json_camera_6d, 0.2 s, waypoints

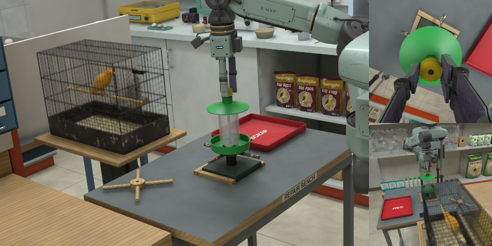R 112 -93 1634, 9 94 33, 28 -34 90, 30. Base. Camera 701, -9 -94 -33
{"arm": {"position": [0.112, -0.093, 1.634], "rotation": [-0.955, -0.013, 0.296, 0.282, -0.342, 0.896], "gripper": 0.030}, "base": [0.000, 0.000, 0.000]}

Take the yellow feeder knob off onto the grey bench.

{"arm": {"position": [0.112, -0.094, 1.635], "rotation": [-0.990, 0.118, -0.080, -0.115, -0.321, 0.940], "gripper": 0.020}, "base": [0.000, 0.000, 0.000]}
